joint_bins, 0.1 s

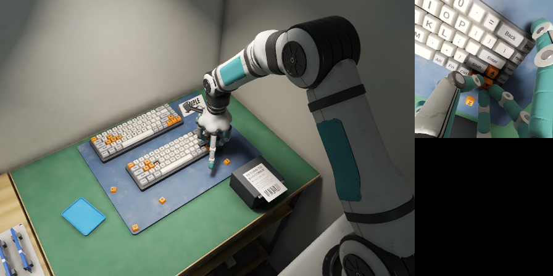R joints 12 46 94 0 40 104, 619 -123 54, 0 0 -100, -44 -90 0, 13, tips 0 -14 146, 95 -31 141, 9 13 147, -8 11 146, -99 -32 141. Torso joints 764. Base. Camera 107 382 895, 48 -45 -75, -63 -77 5

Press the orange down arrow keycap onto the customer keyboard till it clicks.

128 128 128 128 128 128 25 128 126 128 128 128 128 129 130 128 127 130 128 128 128 128 128 128 128 128
